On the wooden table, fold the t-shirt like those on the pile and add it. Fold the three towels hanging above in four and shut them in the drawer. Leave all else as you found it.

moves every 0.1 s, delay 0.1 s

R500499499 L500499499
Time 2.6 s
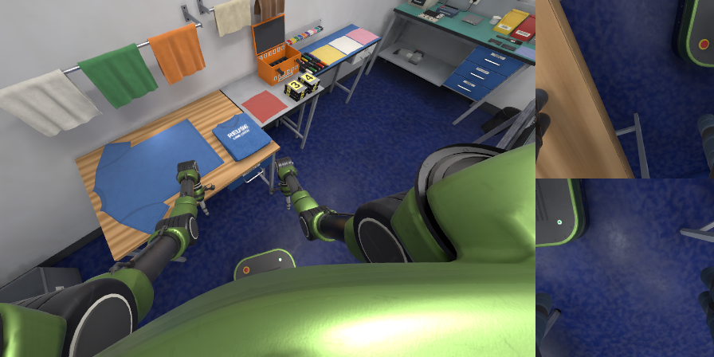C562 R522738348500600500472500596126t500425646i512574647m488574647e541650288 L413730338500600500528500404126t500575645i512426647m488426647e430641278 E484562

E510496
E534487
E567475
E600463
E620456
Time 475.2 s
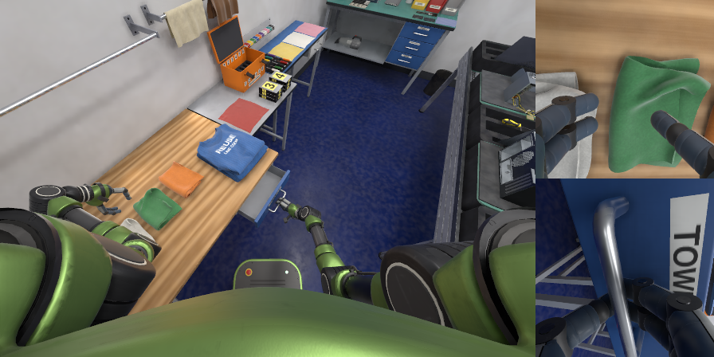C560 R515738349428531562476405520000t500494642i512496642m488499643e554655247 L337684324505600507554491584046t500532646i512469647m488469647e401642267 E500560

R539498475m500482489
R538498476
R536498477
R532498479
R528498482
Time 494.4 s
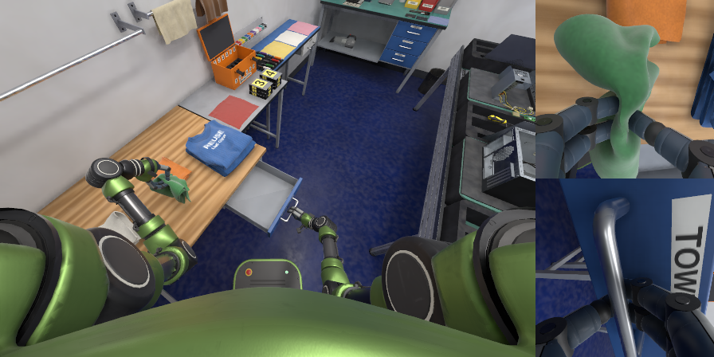C560 R530738337428531562477405520000t500495641i512495642m488497643e552654237 L388667344509599514554483583004t500510642i512488644m488488644e427651264 E500560

hold
L508498497
L515499495
L527499493
L536499492
L543498491
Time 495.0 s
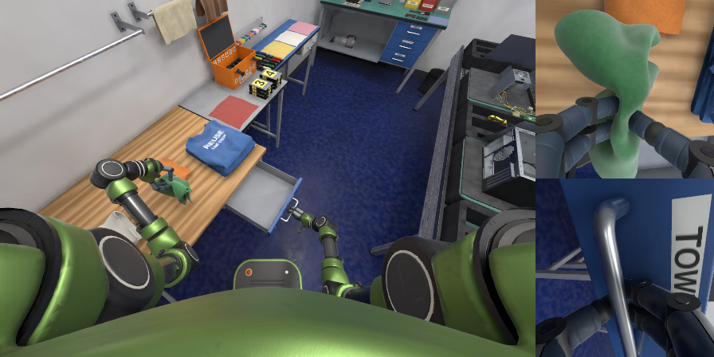C560 R530738337428531562477405520000t500495641i512495642m488497643e552654237 L393667343509599514554483583004t500510642i512488644m488488644e429652262 E500560

L545499491500500500500
L547499491
L547499492499500500500
L547499493
L547499494
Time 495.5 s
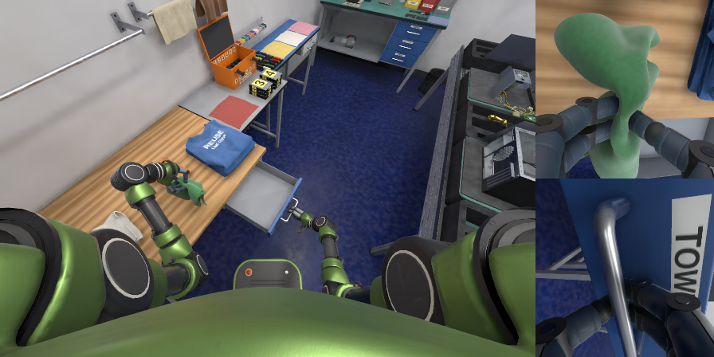C560 R529738337428531562477405520000t500495641i512495642m488497643e552654237 L410667341508599514554484583004t500510642i512488644m488488644e438654255 E500560

L547499495
L547499496
L547499497500501499500
L547500498499501499500
L546500499
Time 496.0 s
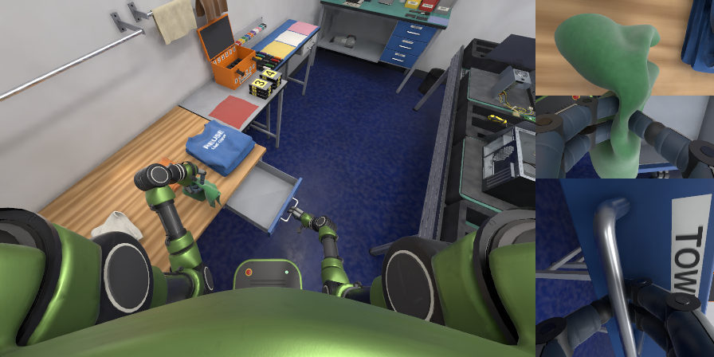C560 R529738337428531562477405520000t500495641i512495642m488497643e552654237 L428667340508599513554485583004t500510642i512488644m488488644e443655247 E500560

L547500501499500500500
L546499503
L546499505
L546500506499500500500
L546501508
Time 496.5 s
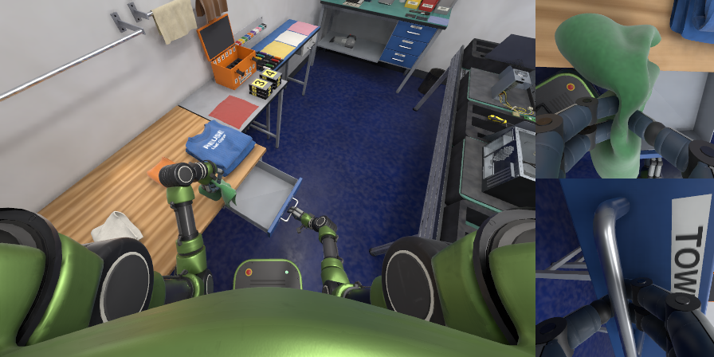C560 R529738337428531562477405520000t500495641i512495642m488497643e552654237 L446667341508599511554486583004t500510642i512488645m488488644e444655244 E500560

L545502511
L545502513499499499500
L544503514
L543504515
L543505516499499500500
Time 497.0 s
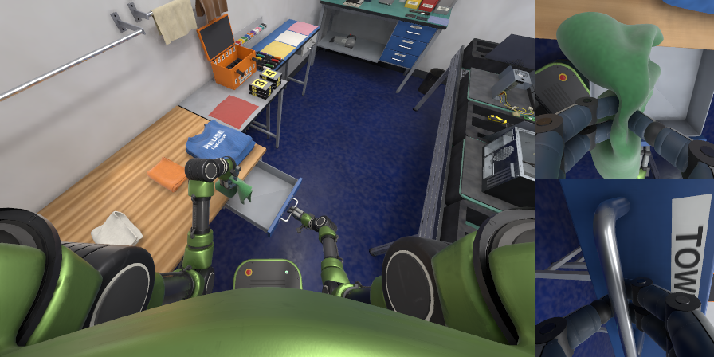C560 R529738337428531562477405520000t500495641i512495642m488497643e552654237 L463669346508599509553488584004t500510642i512488645m488488644e444655248 E500560

L542506518
L542507519
L540508520499499500500
L540509521
L538510523499499500500
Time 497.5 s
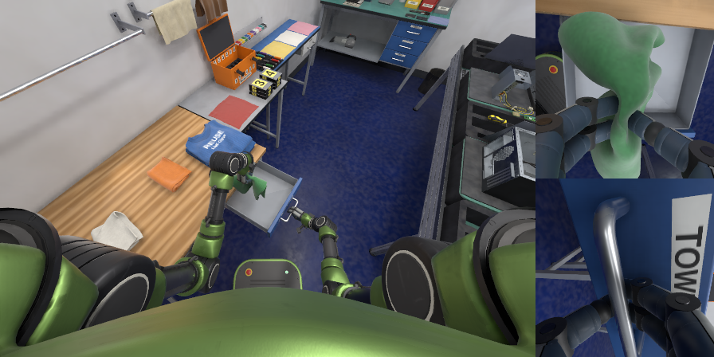C560 R529738337428531562477405520000t500495641i512495642m488497643e552654237 L479672353507599508552490585004t500510642i512488645m488488644e446654257 E500560

L537511524
L535511526499499500500
L533512528
L531513530
L528516531
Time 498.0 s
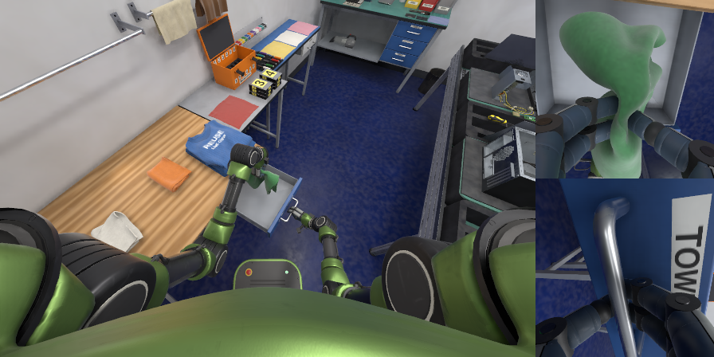C560 R529738337428531562477405520000t500495641i512495642m488497643e552654237 L493676364507600506551491585004t500509641i512488645m488488644e451652268 E500560

L527518532500500499500
L526520531
L524521531
L523523530i500522489
L522524530
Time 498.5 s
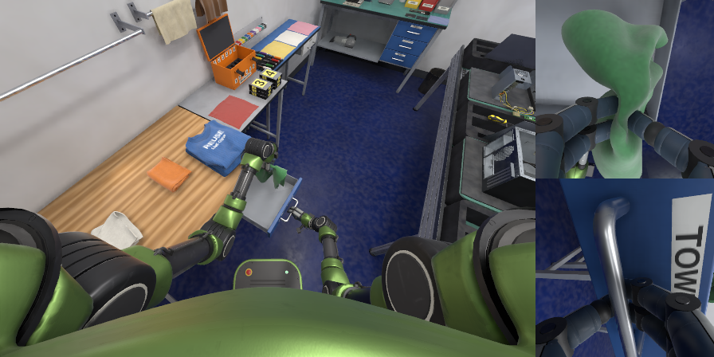C560 R529738337428531562477405520000t500495641i512495642m488497643e552654237 L503684376507600505551492585004t500509641i512488645m488488644e457648279 E500560

L521526529
L520527527
L516525523
L512520517
L507513511
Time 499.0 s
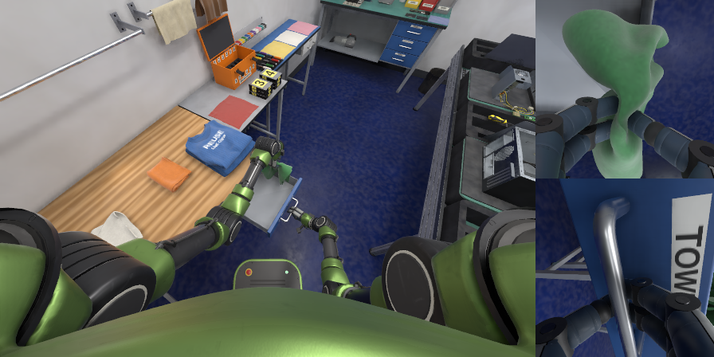C560 R529739337428531562477405520000t500495641i512495642m488497643e552654237 L510694387507600505551492585004t500509641i512488645m488488644e462642289 E500560

hold
hold
hold
hold
hold
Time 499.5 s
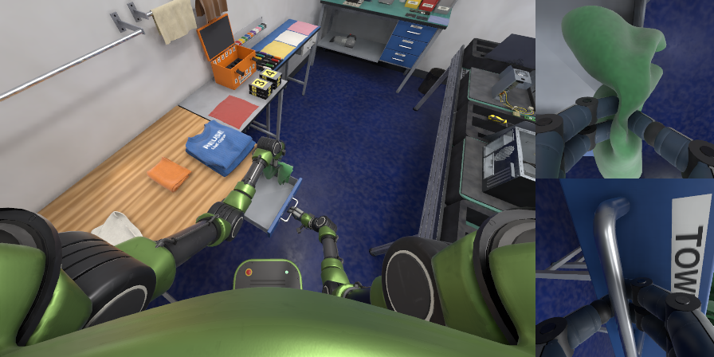C560 R529738337428531562477405520000t500495641i512495642m488497643e552654237 L512697389508600505551491585004t500509641i512488645m488488644e464640292 E500560

hold
hold
L499499498
hold
hold
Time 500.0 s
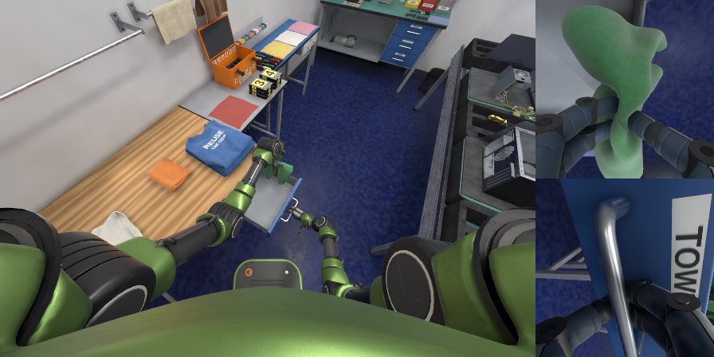C560 R529738337428531562477405520000t500495641i512495642m488497643e552654237 L512697389508600506551491585004t500509641i512488645m488488644e464640292 E500560

hold
hold
hold
hold
hold
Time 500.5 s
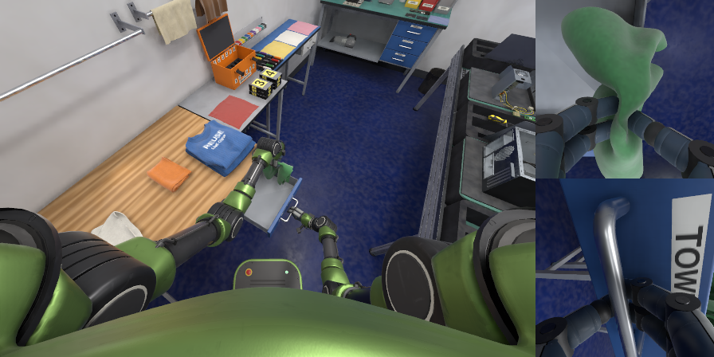C560 R529738337428531562477405520000t500495641i512495642m488497643e552654237 L511697389508600506551491585004t500509641i512488645m488488644e463640292 E500560

hold
L498502497
L497505495501500500500
L495510491
L493513488
L491516485501500499500
L490516484
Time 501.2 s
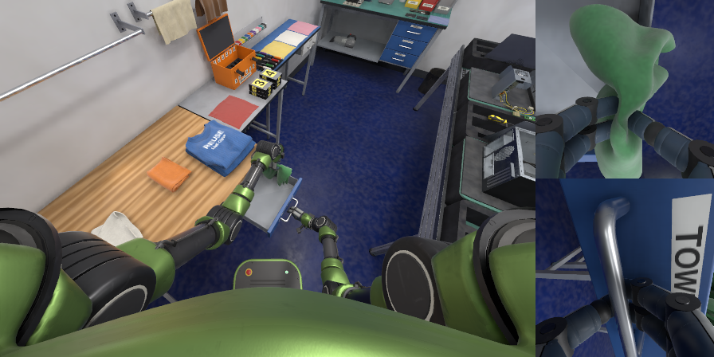C560 R529738337428531562477405520000t500495641i512495642m488497643e552654237 L510700387508600506551491585004t500509641i512488645m488488644e463642289 E500560

L490516483
L490516483
L490515482
L490515482
L489514482
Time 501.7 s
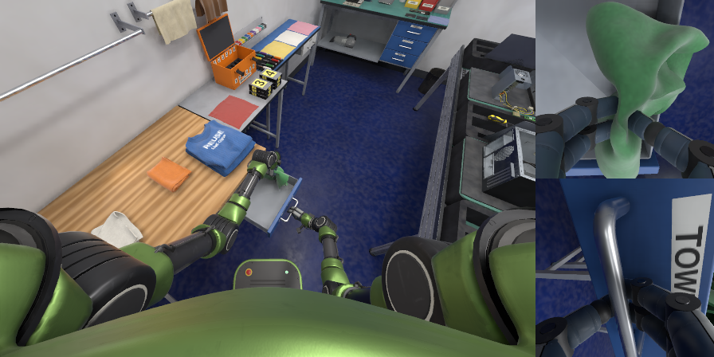C560 R529738337428531562477405520000t500495641i512495642m488497643e552654237 L506707381508599507551490585004t500509641i512488645m488488644e459645283 E500560

L489514482
L489514481
L490514482
L490514482
L490514482
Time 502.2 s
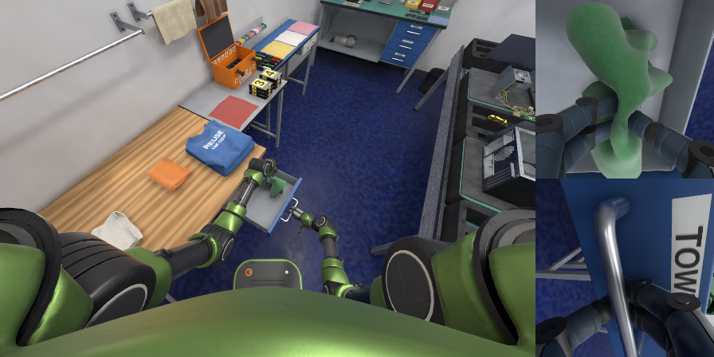C560 R529738337428531562477405520000t500495641i512495642m488497643e552654237 L502712374508599507551490585004t500509642i512488645m488488644e456648276 E500560

L489514481
L489514482
L489515482
L490515483
L490515482
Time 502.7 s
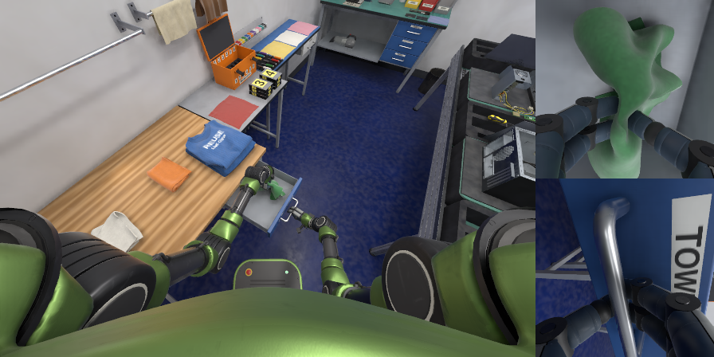C560 R529738337428531562477405520000t500495641i512495642m488497643e552654237 L498718368509599507551490585004t500509641i512488645m488488644e453651270 E500560

L490515482
L490515482
L490515483
L489515482
L489515483
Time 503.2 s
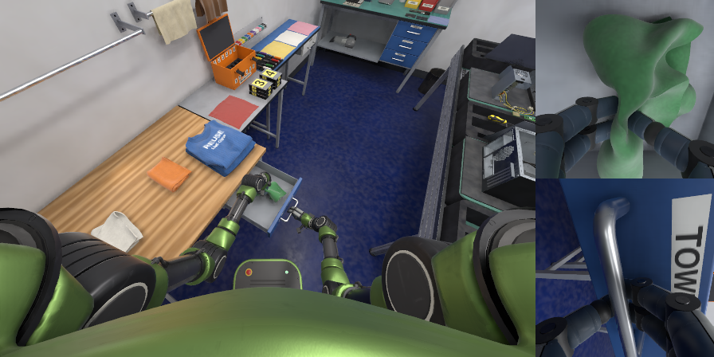C560 R529738337428531562477405520000t500495641i512495642m488497643e552654237 L495725361509599507551490585004t500509641i512488645m488488644e451652264 E500560

L489515482
L490514482
L490514482
L490514482
L489514481
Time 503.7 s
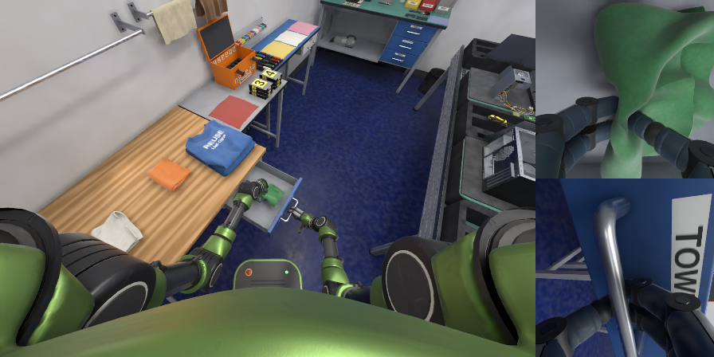C560 R529738337428531562477405520000t500495641i512495642m488497643e552654237 L491730355509599507551490585004t500509641i512488645m488488644e448654258 E500560

L489514481
L489513481
L489513482
L490511484
L492508487
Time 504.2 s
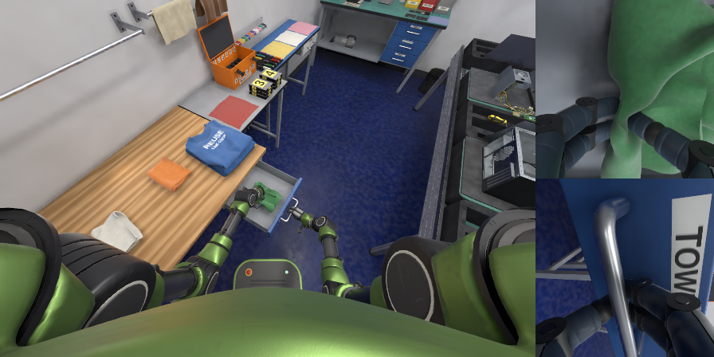C560 R529738337428531562477405520000t500495641i512495642m488497643e552654237 L487736348508599507551490585004t500509641i512488645m488488644e446654253 E500560

L495505491
L498502495
hold
hold
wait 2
L497501494
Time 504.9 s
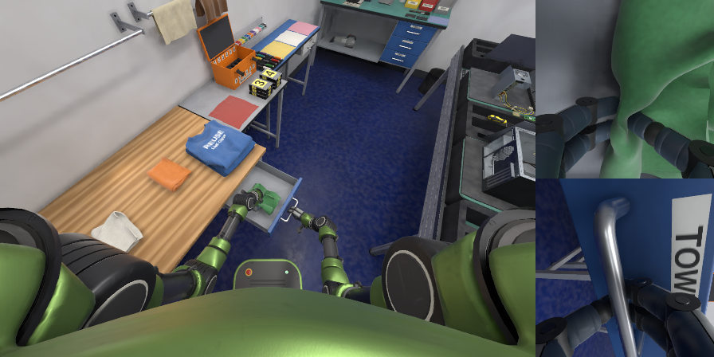C560 R529738337428531562477405520000t500495641i512495642m488497643e552654237 L485738346509599507551490585004t500509641i512488645m488488644e445654250 E500560

L494502490
L492504486
L492504485
L494503489
L496502493
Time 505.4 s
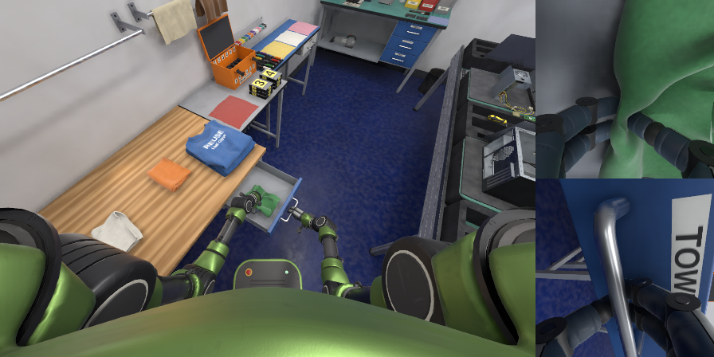C560 R529738337428531562477405520000t500495641i512495642m488497643e552654237 L483739342509599507551490585004t500509641i512488645m488488644e444655247 E500560

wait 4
Lt500478488i500519491m500519491
Lt500490496i500509497m500509497
L501499500t500505502i500497501m500498501
Lt500510504i500493502m500493502
Lt500511503i500493501m500493501
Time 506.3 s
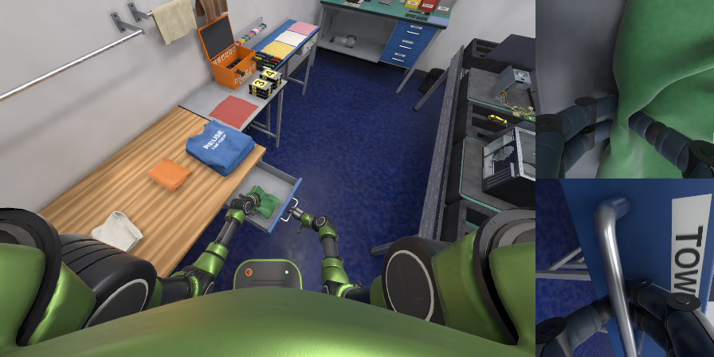C560 R529738337428531562477405520000t500495641i512495642m488497643e552654237 L482739341509599507551490585009t500512643i512486646m488486646e443655246 E500560

Lt500510503i500494501m500494501
Lt500510501i500495500m500495500
Lt500508501i500498500m500498500
L500498500t500508501i500497500m500497500
L501497501t500505500
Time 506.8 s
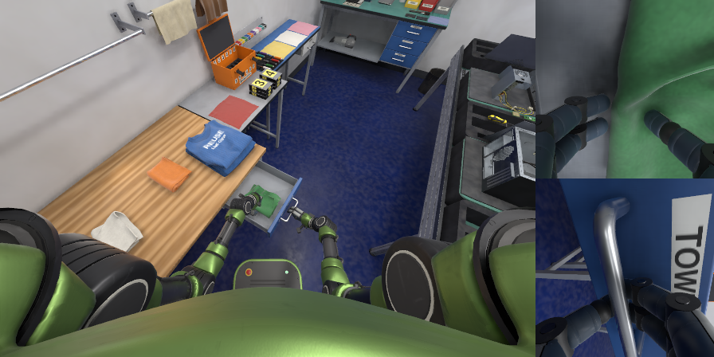C560 R529738337428531562477405520000t500495641i512495642m488497643e552654237 L483739341509599507551490585031t500527646i512479647m488478646e443655246 E500560

L501496501t500505500i500496500m500496500
L501495501
L501492500t500500499i500497500m500497500
L501489500t500497499i500498500
L501484500
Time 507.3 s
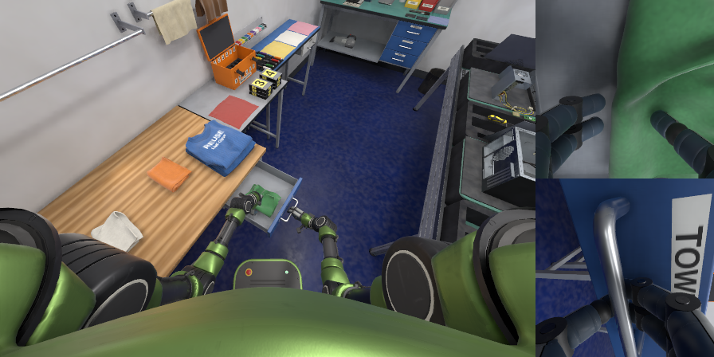C560 R529739337428531562477405520000t500495641i512495642m488497643e552654237 L483738342509599507551490585040t500531646i512474647m488474647e443655246 E500560

L501479500
L501472501
L500466500
L500461499i500499500m500499500
L499457498
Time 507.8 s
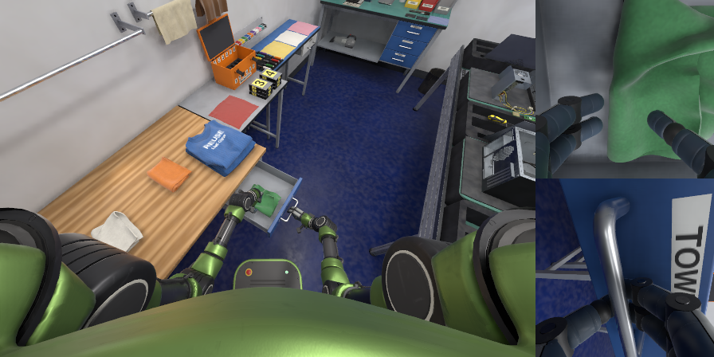C560 R529739337428531562477405520000t500495641i512495642m488497643e552654237 L483728342509599507551490585038t500529645i512473647m488473647e443655244 E500560

L498454497t500501500i500498500m500498500
L498452495
L497453494t500502500i500498500m500498500
L496456492i500498500
L496465494
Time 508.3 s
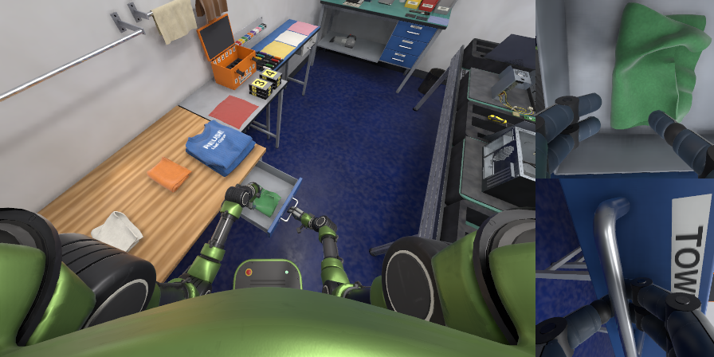C560 R529738337428531562477405520000t500495641i512495642m488497643e552654237 L482711341509599507551489585042t500530645i512471647m488471647e442654240 E500560

L497477495m500499500
hold
hold
hold
hold
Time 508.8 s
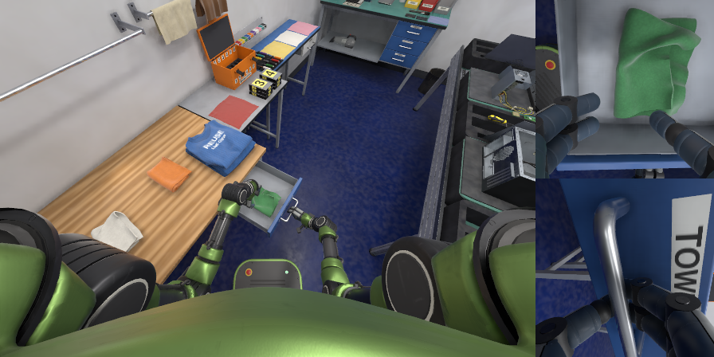C560 R529739337428531562477405520000t500495641i512495642m488497643e552654237 L482704340509599507551490585043t500531645i512470647m488470647e441654239 E500560

L503500502500504501500t500501500i500499500m500499500
L506501506500508501500t500503500i500498500m500498500
L511502511499515502500
L514503514499520502500t500503500i500497500m500497500
L516503516498524502500
L516504517498526502500t500503500i500497500m500497500
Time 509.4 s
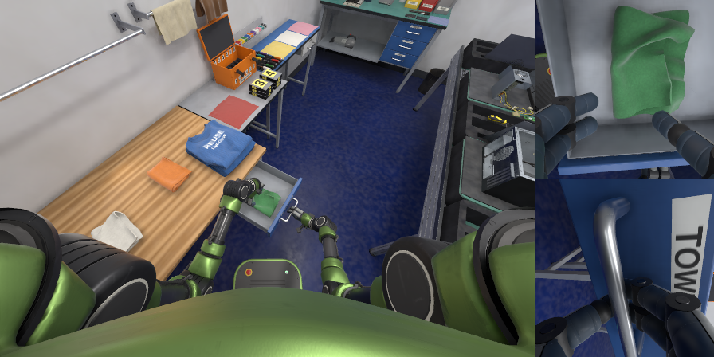C560 R529738338428531562477405520000t500495641i512495642m488497643e552654238 L484704343507600505562492578048t500533645i512468647m488468647e443655244 E500560

L516505517498527502500
L516506517498527502500t500503500i500497500m500497500
L515507516498527502500
L515507516498527502500t500503500i500496500m500496500
L514507515498527502500i500497500m500497500
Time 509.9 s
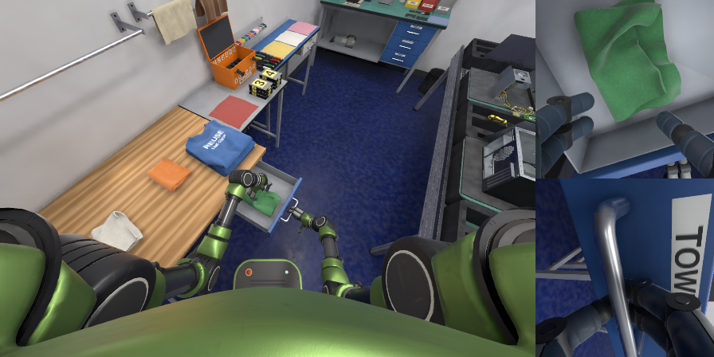C560 R529739337428531562477405520000t500495641i512495642m488497643e552654237 L490707349505600500585496552055t500537645i512465647m488465647e447654257 E500560

L514508515498527501500t500503500i500496500m500496500
L513508514498526501500
L513509514497526501500t500504500i500497500m500496500
L513511515496526500500
L513513516496527500500t500504500i500496500m500497500
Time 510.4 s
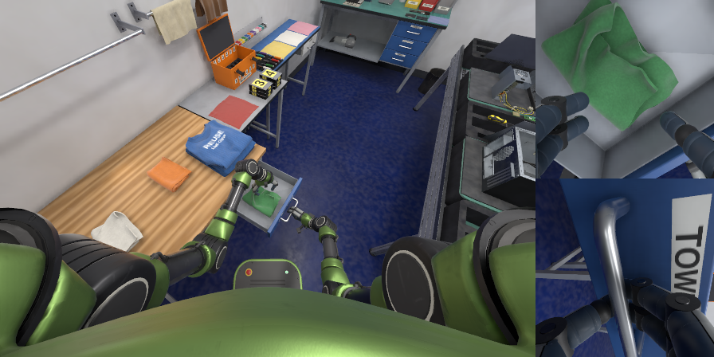C560 R529738337428531562477405520000t500495641i512495642m488497643e552654237 L495711355502600496598499520063t500541645i512460647m488460647e451651271 E500560

L512515516495527499500i500497500
L512516515495526499500t500503500i500496500m500496500
L512517514495526499500m500497500
L511518514495525499500t500504500i500496500m500496500
L509516511496522499500
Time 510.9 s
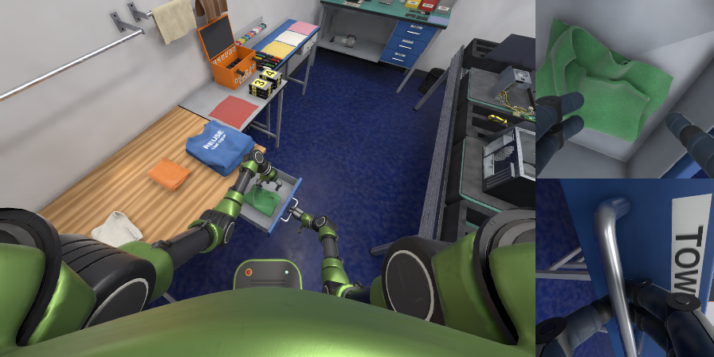C560 R529738337428531562477405520000t500495641i512495642m488497643e552654237 L500717361499599489599499484072t500545645i512456647m488456647e457643289 E500560

L507513508497518499500
L505511506497515499500
L504509505498513499500m500499500
L502506503498510500500t500501500i500499500
L501502500499506500500m500499500
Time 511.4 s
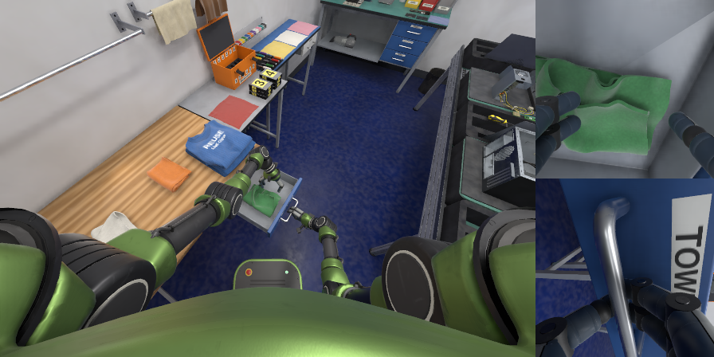C560 R529738337428531562477405520000t500495641i512495642m488497643e552654237 L503723365497599484592496460078t500548645i512453647m488453647e464628308 E500560

Lm500499500
hold
hold
hold
hold
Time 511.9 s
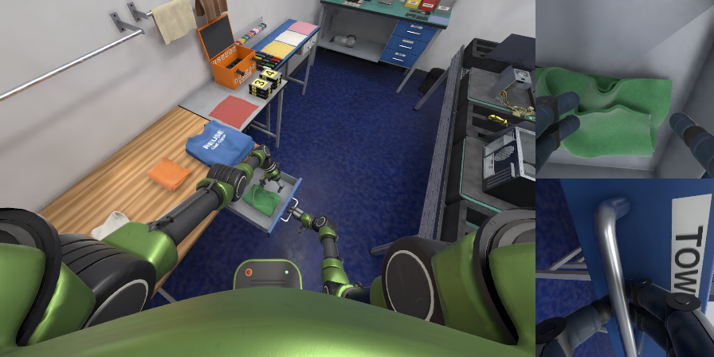C560 R529738337428531562477405520000t500495641i512495642m488497643e552654237 L503724366496599484589496455079t500549645i512453647m488453647e467619316 E500560

hold
L499499498500499500500t500499500i500501500m500501500e498505496
L498499497501496500500e492525480
L495497493502492499500t500497500i500503500m500503500
L490495488504486499500t500491500i500506500m500506500
L487493484505481498500t500496500i500503500m500503500
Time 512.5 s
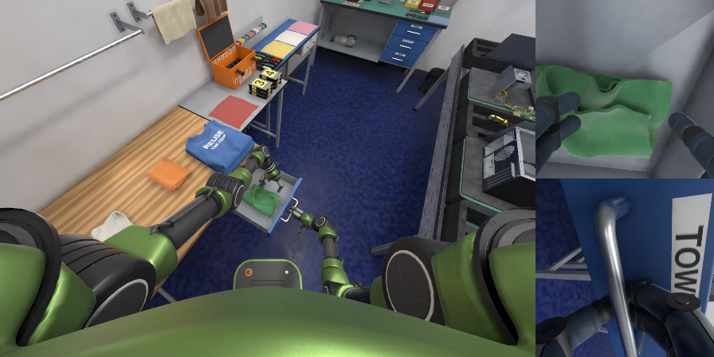C560 R529738337428531562477405520000t500495641i512495642m488497643e552654236 L502724365497599484591496460076t500547645i512454647m488454647e465625311 E500560

L485493482506477498500t500493500i500505500m500506500
L485493482506475498500t500499500i500500499m500501500
L486495483506475498500t500500501i500501500m500501500
L486496484506475498500t500499500
L487497484506475498500t500499500i500502500m500502500
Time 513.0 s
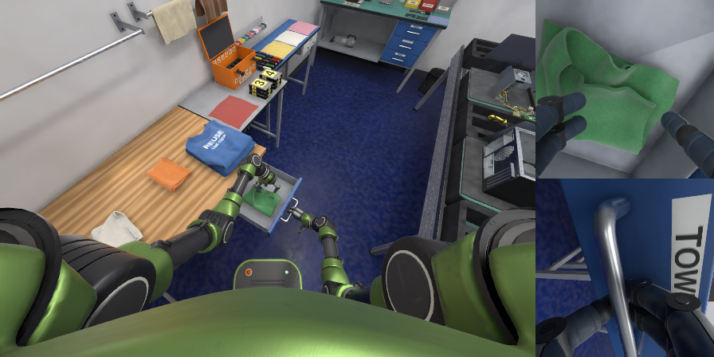C560 R529738337428531562477405520000t500495641i512495642m488497643e552654237 L497722360503600492599496488066t500542646i512458647m488459647e456644287 E500560

L487497485506474498500t500498500i500504500m500503500
L487497485506475498500t500492499i500507499m500507499
L488498486507475498500t500497500i500503500m500503500
L488499486507475498500t500493499i500505500m500505500
L489499487506475498500t500489498i500509499m500509499
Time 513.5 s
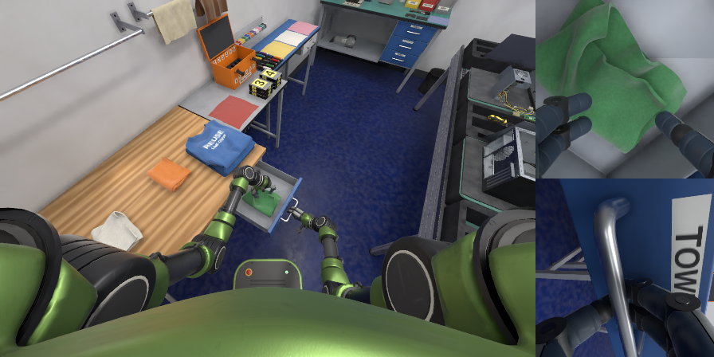C560 R529738337428531562477405520000t500495641i512495642m488497643e552654237 L493721355507600502597493521055t500536645i512463646m488463646e450651269 E500560

L488500486505475498500t500498500i500502500m500502500
L488501486503474498500t500502501
L487503485502474497500t500505502i500498501m500498501
L487506485501474497500t500502501i500501501m500501501
L486509485501474497500m500501500
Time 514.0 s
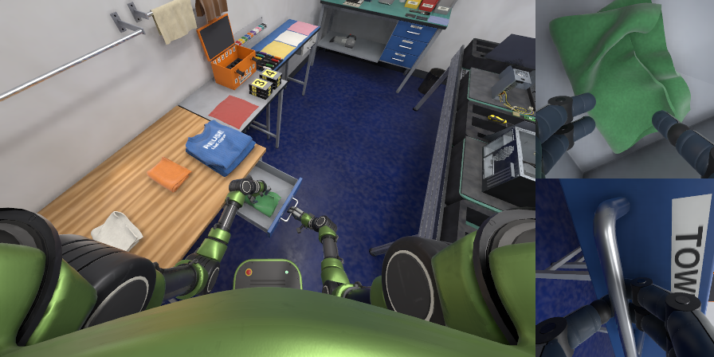C560 R529738337428531562477405520000t500495641i512495642m488497643e552654237 L488721350508599509584489553050t500534646i512466647m488467647e446654255 E500560

L487511486501475497500t500498500i500503500m500503500
L487513487501475497500t500493499i500504499m500504499
L489515488501475497500t500498500i500502500m500502500
L490514490501478497500i500501500
L493513492501482498500
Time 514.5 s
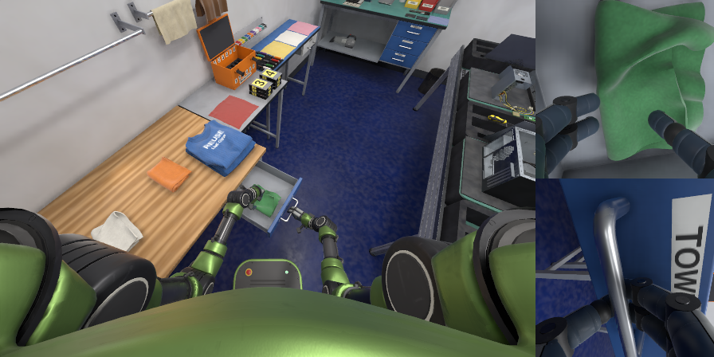C560 R529738337428531562477405520000t500495641i512495642m488497643e552654237 L483726345508599512561486578043t500530645i512470647m488470646e443655245 E500560

L496516494
L498521497
L499524498
L500523499500499500500
L500519499
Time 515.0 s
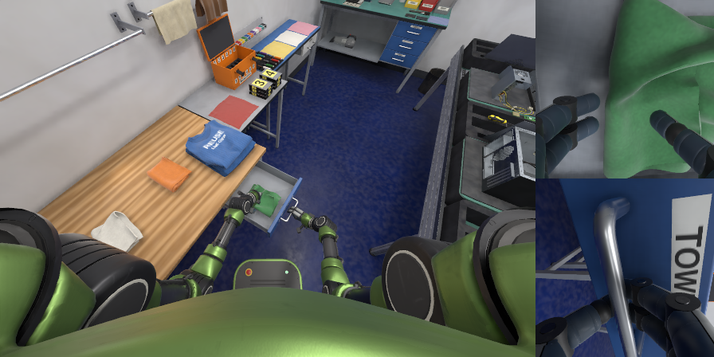C560 R529738337428531562477405520000t500495641i512495642m488497643e552654237 L482734344508599514551484585044t500531646i512470647m488470647e442655243 E500560

L500515499
L500511499
L500507499t500499500
L500504500t500493498i500505499m500505499
L501502501t500496500i500503500m500503500
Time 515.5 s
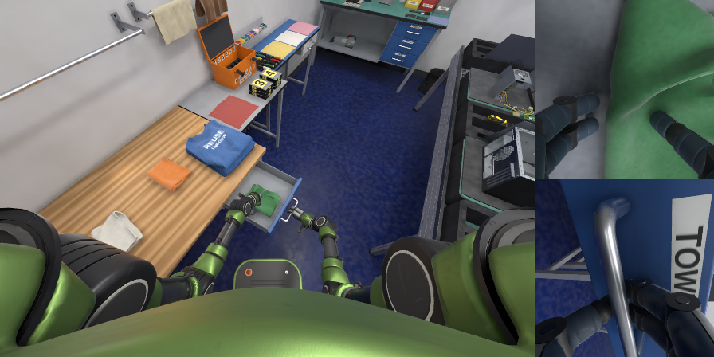C560 R529738337428531562477405520000t500495641i512495642m488497643e552654237 L482739344508599513551484585044t500531646i512470647m488470647e443655245 E500560

L501501502t500493498i500505499m500505499
L502500502t500482494i500514496m500514496
L502499502t500470487i500524492m500524492
L502499502t500470485i500525491m500525491
L502500502t500481491i500518494m500518494
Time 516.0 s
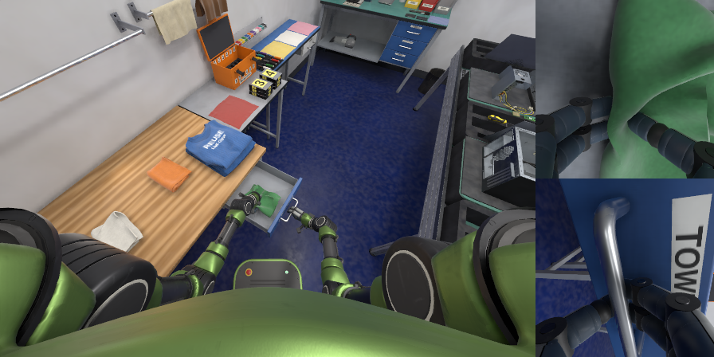C560 R529738337428531562477405520000t500495641i512495642m488497643e552654237 L482740345508599513551484585006t500509639i512486642m488487642e444655246 E500560

L502500502t500487495i500513497m500512497
L502500502t500488496i500512497m500511498
L502500502t500485493i500514495m500513495
L502500502t500482491i500516494m500515494
L502500502t500480490i500518493m500517493
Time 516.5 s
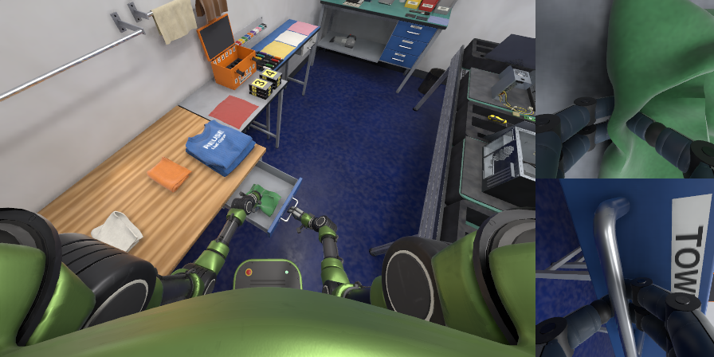C560 R529738337428531562477405520000t500495641i512495642m488497643e552654237 L483740346508599513551484585005t500510641i512488644m488488644e444655248 E500560

L502500502t500478487i500520491m500519491
L502500503t500477487i500521490m500520491
L502500503
L502500503
L502501502t500476486
